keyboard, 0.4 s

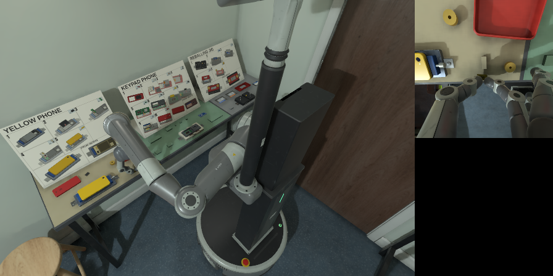R -341 823 601, -1 100 -1, 79 2 61, 2, tips 0 -15 176, 30 105 172, 0 10 178, -30 109 169. Base. Camera 859, 0 72 70, 100 0 0

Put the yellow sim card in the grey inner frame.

> d26 r50 w29 q1 j7 x2 index 0 -3 1 ring 0 -2 1
